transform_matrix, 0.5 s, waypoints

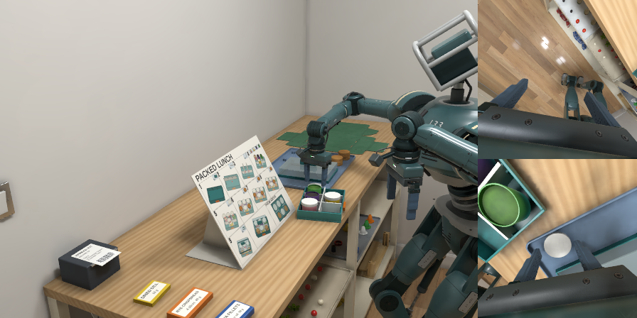R 392 -304 36, 0 -2 -100, 68 -73 1, 65. L 337 327 220, 0 0 -100, 0 -100 0, 110. Base. Camera 841 1389 751, -8 -94 -34, -99 10 -3
right matrix: 0.731 0.682 0.003 0.392 0.682 -0.731 -0.016 -0.304 -0.009 0.013 -1.000 0.036; gripper: 0.065
left matrix: 1.000 -0.001 0.001 0.337 -0.001 -1.000 -0.005 0.327 0.001 0.005 -1.000 0.220; gripper: 0.110
base: 0.000 0.000 0.000

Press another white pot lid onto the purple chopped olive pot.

right matrix: 0.731 0.682 0.004 0.392 0.682 -0.731 -0.016 -0.304 -0.008 0.014 -1.000 0.017
